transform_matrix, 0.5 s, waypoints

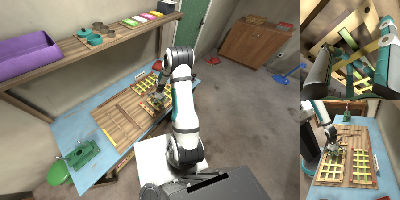R 557 -71 41, 1 0 -100, 48 -88 0, 16, tips 0 -16 133, 102 -33 138, 9 13 132, -10 13 132, -102 -33 138. Base. Camera 13 167 881, 56 -16 -81, -27 -96 0
matrix: 0.877 0.481 0.011 0.557 0.481 -0.877 0.004 -0.071 0.011 0.002 -1.000 0.041; gripper: 0.016; thumb: 0.000 -0.016 0.133; index: 0.102 -0.033 0.138; middle: 0.009 0.013 0.132; ring: -0.010 0.013 0.132; little: -0.102 -0.033 0.138
base: 0.000 0.000 0.000

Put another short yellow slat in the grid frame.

matrix: 0.877 0.481 0.012 0.555 0.481 -0.877 0.004 -0.069 0.012 0.002 -1.000 0.032; gripper: 0.012; thumb: 0.000 -0.013 0.131; middle: 0.009 0.012 0.131; ring: -0.010 0.012 0.132; little: -0.103 -0.034 0.138
